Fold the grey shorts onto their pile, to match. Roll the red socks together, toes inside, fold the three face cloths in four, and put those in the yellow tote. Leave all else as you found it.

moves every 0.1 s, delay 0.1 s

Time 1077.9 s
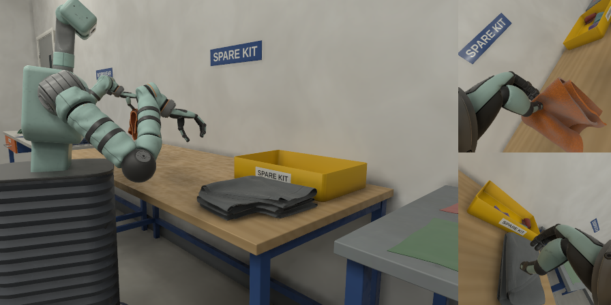C509 R469527528530595505594469516037t513514604i517564605m503564605e436540464 L381510689530595507407531479004t510469603i518454605m503450606e301522651

B497465427
B497467431
R498498499 B497470437
Li498521489 B498474445
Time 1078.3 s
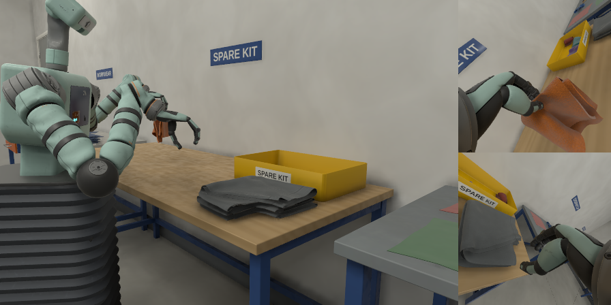C509 R468527486531595499595469494037t513514604i517564605m503564605e421540431 L417510663530595500405530500004t511468604i518454605m503450606e331523643

B498478454
Lm501514493 B499482465
B499488476
B500494487
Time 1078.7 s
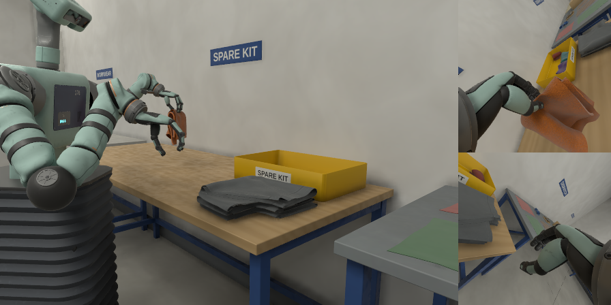C509 R461527459530595494593469481037t513514604i517564605m503564605e408540412 L437509641530595496406531514004t512468604i518453605m503450606e349523635

B501499493
B506501489
B512502479
B518503468
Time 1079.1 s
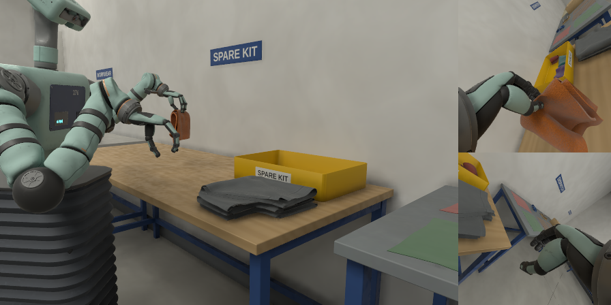C509 R459527454530595493592469478037t513514604i517564605m503564605e405540408 L441509637530595495406531517004t512468604i518453605m504450606e355523633

B524503457
B529504447
B533504439
Lm500514493 B537504432
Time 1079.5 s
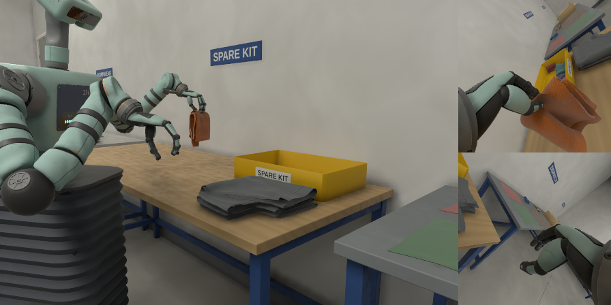C509 R462527441529595489589469466037t513514604i517564605m503564605e402540403 L468509625529595490409531529004t512468604i518453605m504450606e381523632

B540504427
B542504424
B542504423
B542504423
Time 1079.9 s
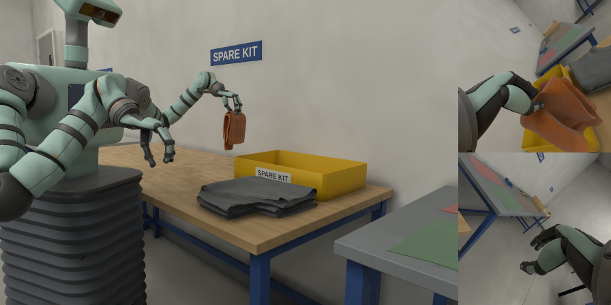C509 R463527418526595483579469447037t513514604i517564605m503564605e395540394 L509510596526595484418531548004t513468604i518453605m504451606e425522622

B541504426
B538504430
B535504436
B531504443
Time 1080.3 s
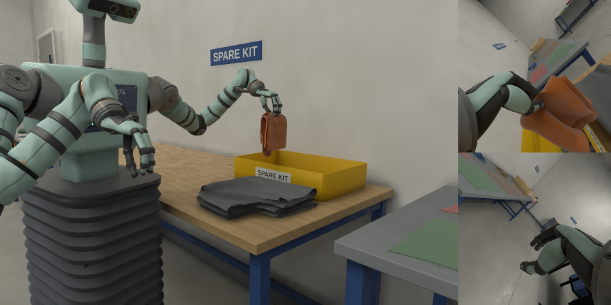C509 R458527394521595478565469431037t513514604i517564605m503564605e386540386 L543510558522595479431530565003t514468604i518453605m504451606e467522602

B526503452
B521503462
Lt503469483 B515502473
B508501484
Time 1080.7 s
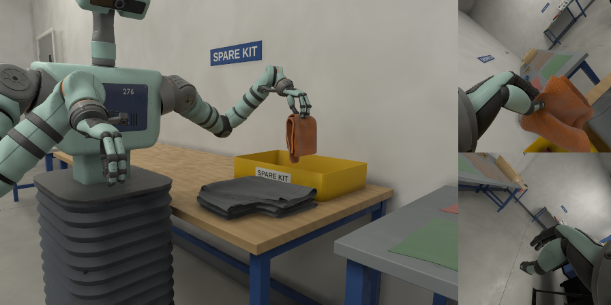C509 R452527381518595475555469423037t513514604i517564605m503564605e380540383 L559510531519595476440530574003t514468604i518453605m504451606e492523584

hold
hold
hold
hold
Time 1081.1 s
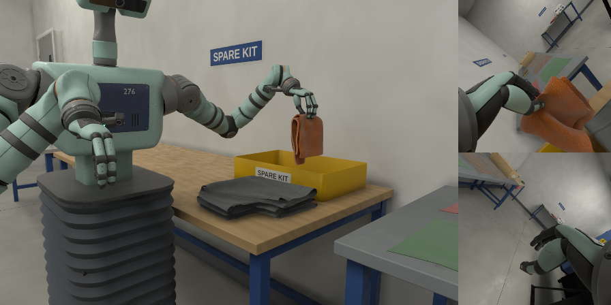C509 R450527378517595474552469420037t513514604i517564605m503564605e378540382 L562509523518595475444531577003t514468604i518453606m504452606e496523580

hold
hold
hold
hold
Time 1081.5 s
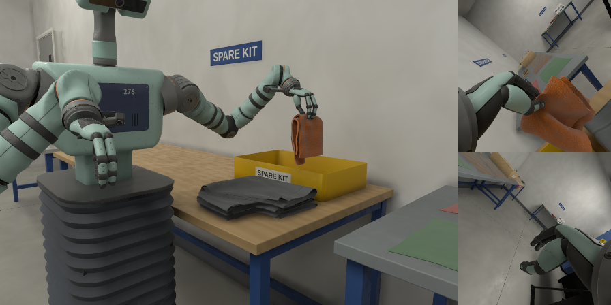C509 R450527377517595474552469420037t513514604i517564605m503564605e378540382 L563510523518595475444531577003t514468604i518453606m504452606e496523580

hold
hold
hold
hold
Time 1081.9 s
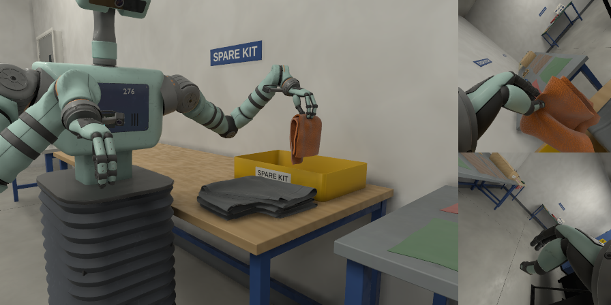C509 R450527378517595474552469420037t513514604i517564605m503564605e378540382 L562510523518595475444531577003t514468604i518453606m504452606e496523580

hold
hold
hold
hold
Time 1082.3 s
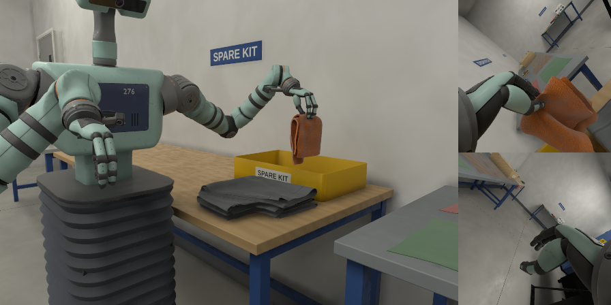C509 R450527377517595474552469420037t513514604i517564605m503564605e378540382 L563510523518595475444531577003t514468604i518453606m504452606e496523580

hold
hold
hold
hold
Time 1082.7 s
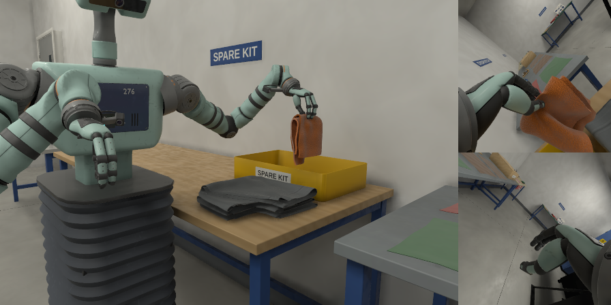C509 R450527378517595474552469420037t513514604i517564605m503564605e378540382 L563510523518595475444531577003t514468604i518453606m504452606e496523580

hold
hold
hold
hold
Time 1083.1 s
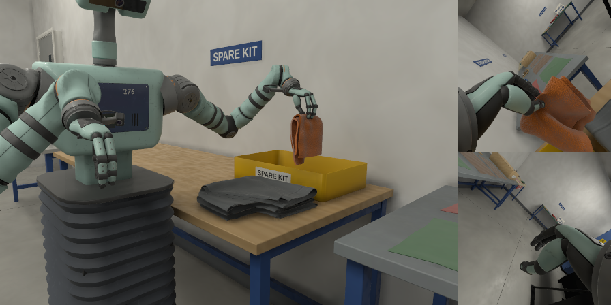C509 R450527378517595474552469420037t513514604i517564605m503564605e378540382 L563510523518595475444531577003t514468604i518453606m504452606e496523580

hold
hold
L501498505
L503498511501499500500
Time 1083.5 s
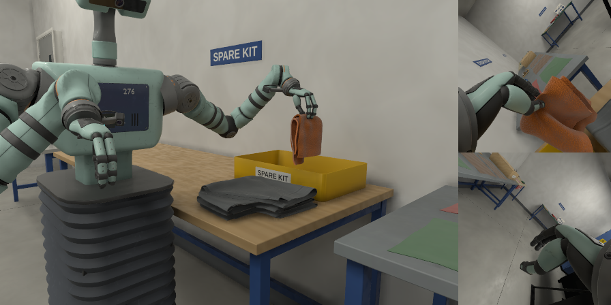C509 R450527378517595474552469420037t513514604i517564605m503564605e378540382 L563510523518595475444531577003t514468604i518453606m504452606e496523580

L506498517502499499500
L508498522502499499500
L508498523502498500500
L508498524502498499500
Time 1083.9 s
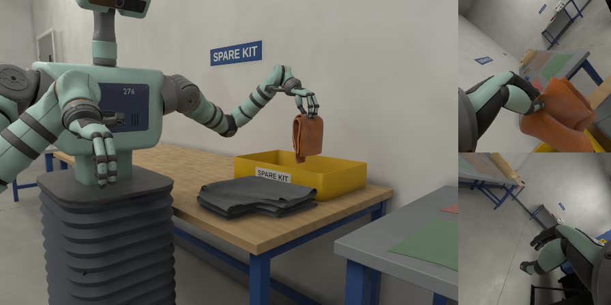C509 R450527378517595474552469420037t513514604i517564605m503564605e378540382 L566510530519596477443529577003t514468604i518453606m504452606e495521581

L509498524503499499500
L509498524503499499500
L508498524503498499500e503498499
L508498523
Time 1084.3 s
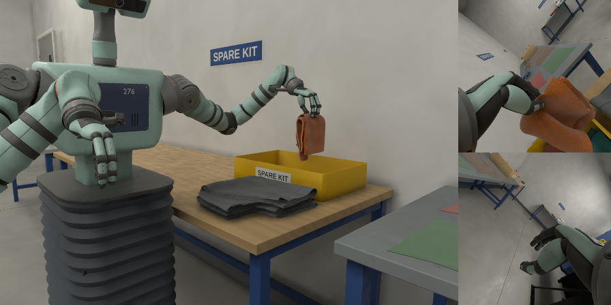C509 R450527378517595474552469420037t513514604i517564605m503564605e378540382 L570510541520596481441527576003t514468604i518453606m504452606e495519582

L508498523502498500500
L508499524503498500500
L507499524503498499500
L507498524503498499500
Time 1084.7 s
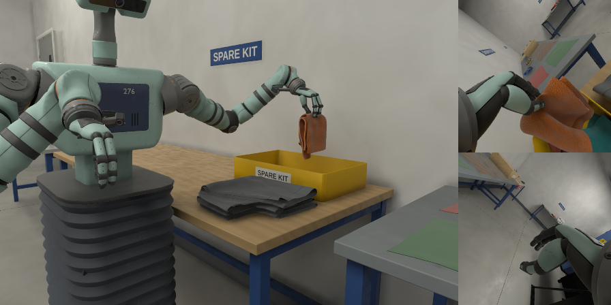C509 R450527378517595474552469420037t513514604i517564605m503564605e378539382 L574510551520597484439525576003t514468604i518453605m504452606e496517582

L507498524503499500500
L507499524503499500500
L507499524503499500500
L507499524503499500500
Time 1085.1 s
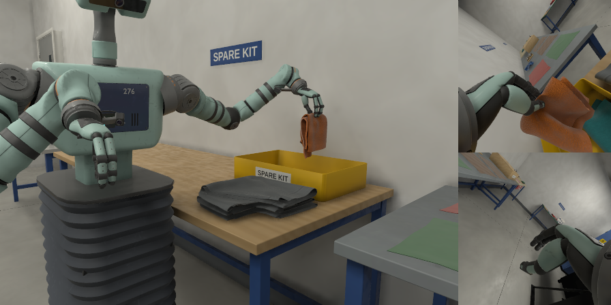C509 R450527378517595474552469420037t513514604i517564605m503564605e378539382 L578510562520597488438522575003t514468604i518453605m504452606e498514583

L507500524503498500500
L507500524503498500500
L507500524504499500500
L506500524504499500500
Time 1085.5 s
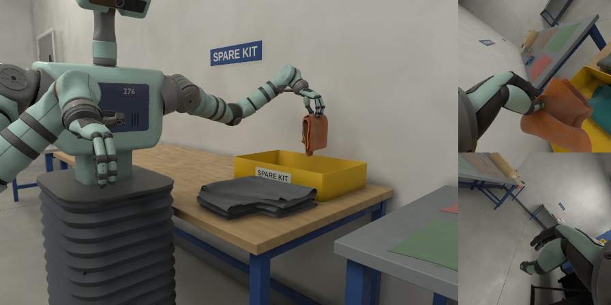C509 R450527378517595474552469420037t513514604i517564605m503564605e378539382 L582511573520598492437519575003t514468604i518453605m504452606e500510583

L506500524503499500500
L506500524503498500500
L505499519503498500500
L503499514503499500500
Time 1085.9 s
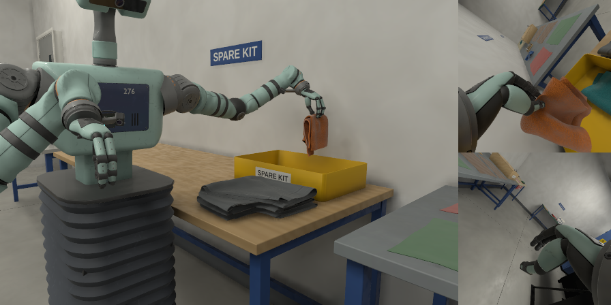C509 R450527378517595474552469420037t513514604i517564605m503564605e378539382 L585512584519598496435515575003t514468604i518453605m504452605e504505582

hold
L499498502
hold
hold
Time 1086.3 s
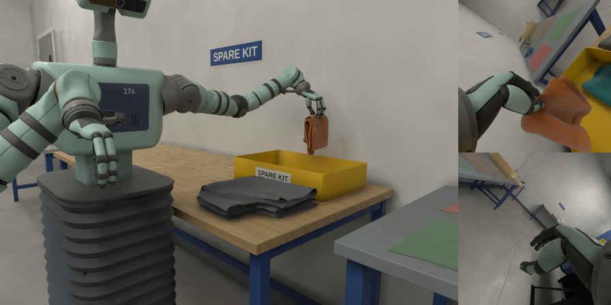C509 R450527378517595474552469420037t513514604i517564605m503564605e378539382 L587512588519598499435514575003t514469604i518453605m504452605e505502581

hold
hold
hold
hold
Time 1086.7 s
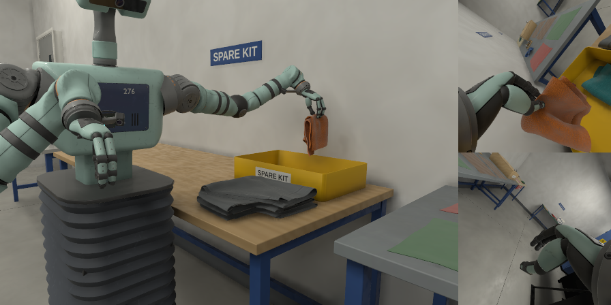C509 R450527378517595474552469420037t513514604i517564605m503564605e378539382 L587512588519598499435514575003t514469604i518453605m504452605e505502581

hold
L496498501502500501500
L494499503504500503500
L492501505505499504500e500499501
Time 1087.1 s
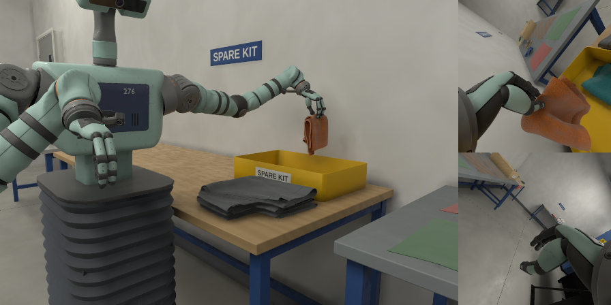C509 R450527378517595474552469420037t513514604i517564605m503564605e378539382 L586513588519598500435512575003t514469604i518453605m504452605e505502581

L490502507507499505500
L489504508508499506500
L489504508508499506500
L489505508508499507500
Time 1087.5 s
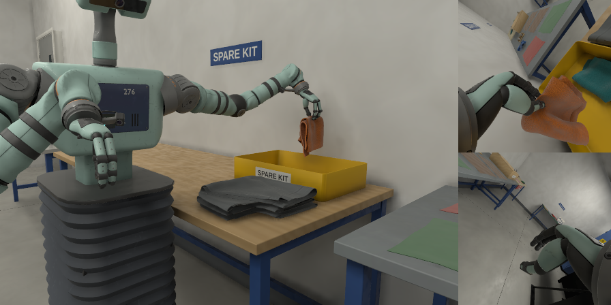C509 R450527378517595474552469420037t513514604i517564605m503564605e378540382 L583514591512599509433502574003t514469604i518453605m504452605e503502582

L489506508508499507500
L489506508508499506500
L489506508507499506500
L488508509507498506500
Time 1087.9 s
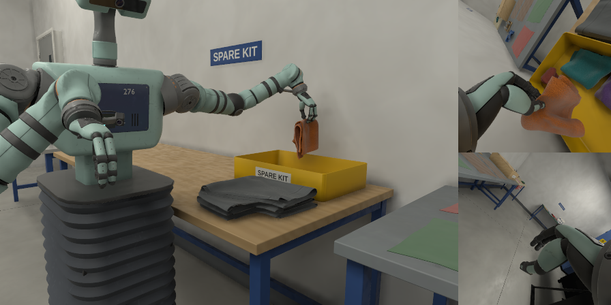C509 R450527378517595474552469420037t513514604i517564605m503564605e378540382 L578518595501598522433484572003t514469604i518454605m504453605e501501584

L488509510508498506500
L488511511508499506500
L489512510508499506500
L489512509508498506500
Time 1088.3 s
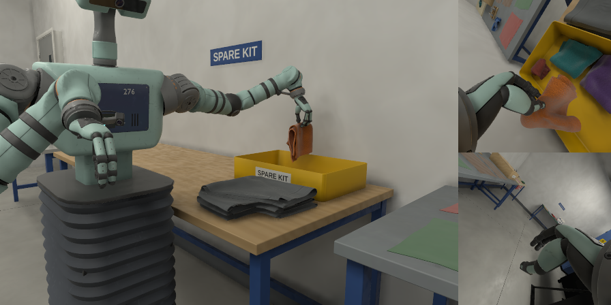C509 R450527378517595474552469420037t513514604i517564605m503564605e378540382 L574522599493595532433472569003t514470604i518454605m504453605e499501586

L489513509508498506500
L490514508507498506500
L492514507506499506500
L493515506506499505500
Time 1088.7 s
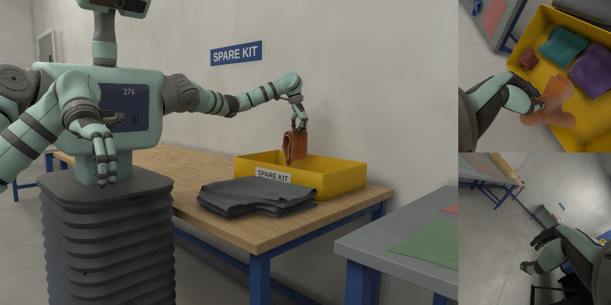C509 R450527378517595474552469420037t513514604i517564605m503564605e378540382 L569529604482588543435457562003t514470605i518455605m504453604e496502587

L493515505505499504500
L494512504504499503500
L496509503503499503500
L497504501
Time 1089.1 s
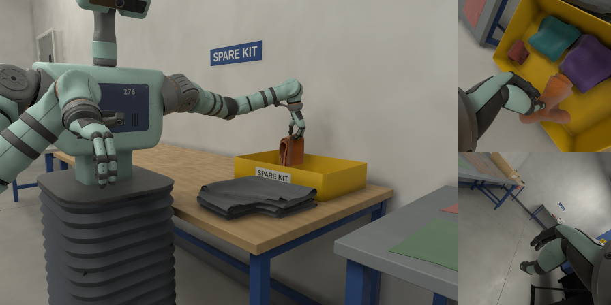C509 R450527378517595474552469420037t513514604i517564605m503564605e378540382 L566536607476584550437448557003t514470605i518455605m504454604e495505587

hold
hold
hold
hold
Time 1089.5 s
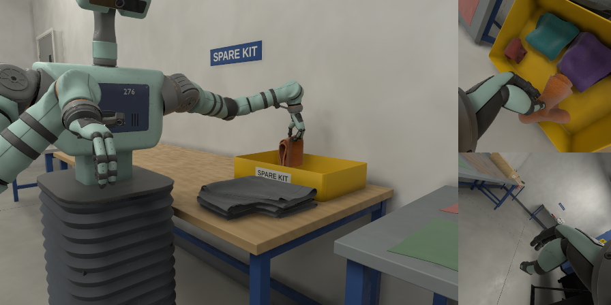C509 R450527378517595474552469420037t513514604i517564605m503564605e378540382 L566538607474583550438446557003t514470605i518455605m504454604e495505587

L499498500
hold
hold
hold
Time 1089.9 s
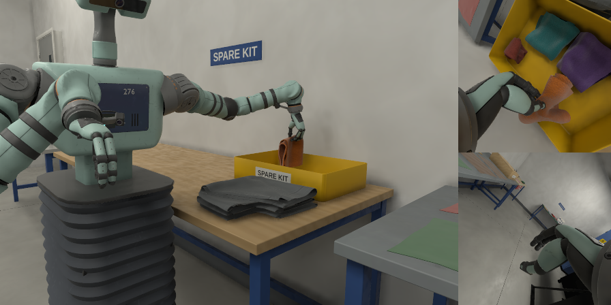C509 R450527378517595474552469420037t513514604i517564605m503564605e378540382 L566538607474583550437446557003t514470605i518455605m504454604e496505587

hold
hold
hold
hold
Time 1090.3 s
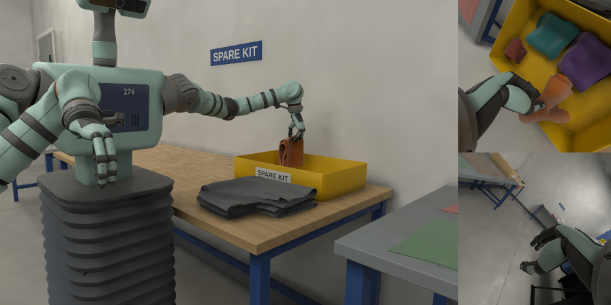C509 R450527378517595474552469420037t513514604i517564605m503564605e378540382 L566538607475583550437446557003t514470605i518455605m504454604e496505587

hold
hold
hold
hold
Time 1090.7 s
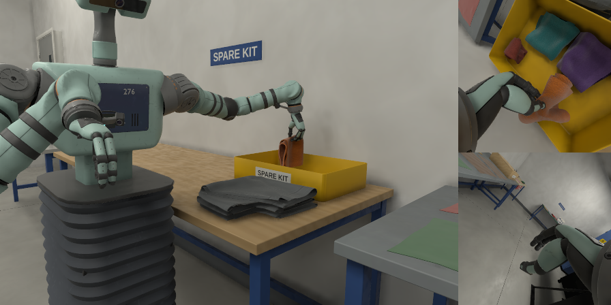C509 R450527378517595474552469420037t513514604i517564605m503564605e378540382 L566538607475583550437446557003t514470605i518455605m504454604e496505587

hold
L500501499501500500500
L501504498
L502507497502500501500
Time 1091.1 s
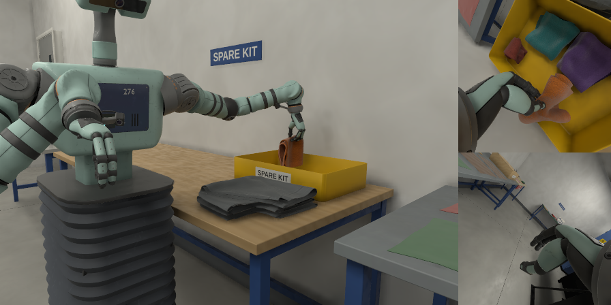C509 R450527378517595474552469420037t513514604i517564605m503564605e378540382 L566538607475582551437446556003t514470605i518455605m504454604e496505587

L503510496502499502500
L504511496
L505511496e507509493
L504511496
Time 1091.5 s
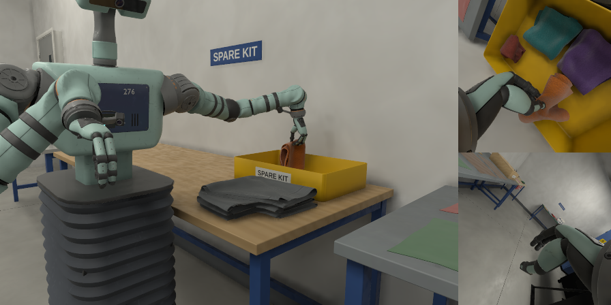C509 R450527378517595474552469420037t513514604i517564605m503564605e378540382 L568543605472581552438444555003t514470605i518455605m504454604e498507585

L504511495
L504511495
L505510496501500500500
L505510495
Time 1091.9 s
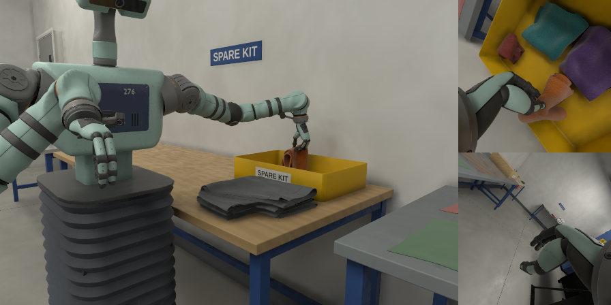C509 R450527378517595474552469420037t513514604i517564605m503564605e378540382 L571549603472581552438444555003t514470605i518455605m504454604e500510583

L505510495
L505510495
L505510495
L506509495501500500500
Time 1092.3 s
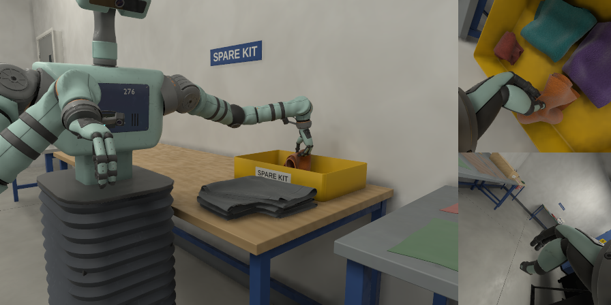C509 R450527378517595474552469420037t513514604i517564605m503564605e378540382 L574554601472580553438443554003t514470605i518455605m504454604e503512580

L506509494
L506509494
L506509494501500499500
L506509494
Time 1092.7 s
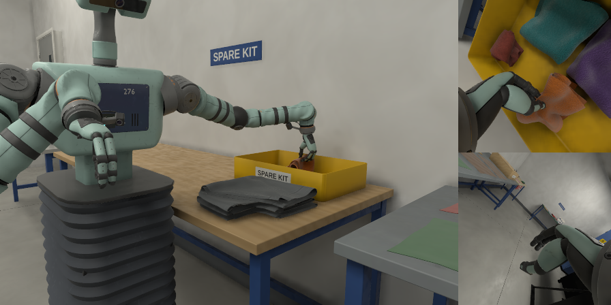C509 R450527378517595474552469420037t513514604i517564605m503564605e378540382 L577559599472580553438442554003t514470605i518455605m504454604e506514577

L506509494501500500500
L507508494
L507507493
L507507493501500500500
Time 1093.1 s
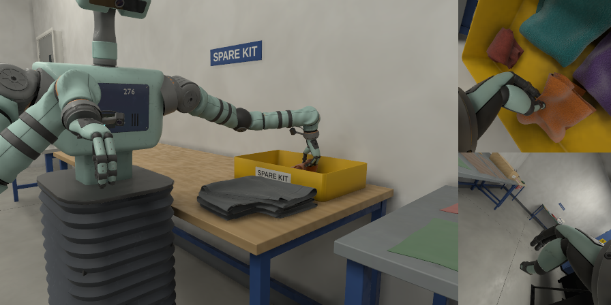C509 R450527378517595474552469420037t513514604i517564605m503564605e378540382 L580564596472579554438442553003t514470605i518455605m504454604e509515573

L507507493
L508507492
L507506493
L506505494500500500500
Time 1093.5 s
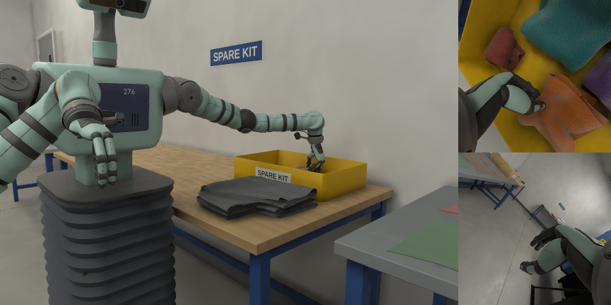C509 R450527378517595474552469420037t513514604i517564605m503564605e378540382 L584568593472579555438441552003t514470605i518455605m504454604e513516569

L504503495
hold
hold
hold
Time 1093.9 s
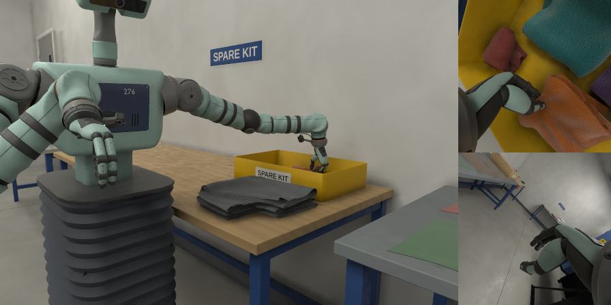C509 R450527377517595474552469420037t513514604i517564605m503564605e378540382 L587570591472579555438441552003t514470605i518455605m504454604e516516565

hold
L500499499
L501500498
L502501496
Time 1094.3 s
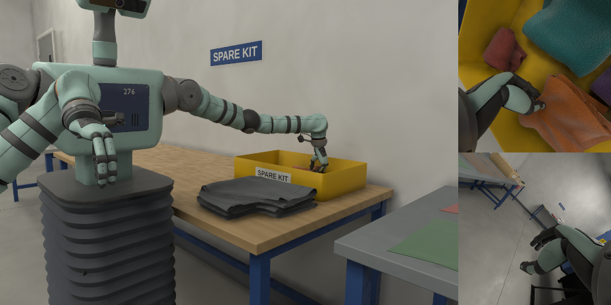C509 R450527378517595474552469420037t513514604i517564605m503564605e378540382 L587570591472579555438441552003t514470605i518455605m504454604e516516565

L502502495501500499500
L503501495
L503501495500500499500
L503501495500500499500
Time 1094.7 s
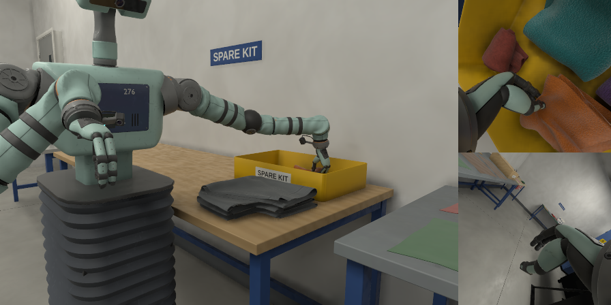C509 R450527377517595474552469420037t513514604i517564605m503564605e378540382 L589572589472578555438441552003t514470605i518455605m504454604e518516563

L503501495500500499500
L504500494500500499500
L504500494
L503500495501500499500
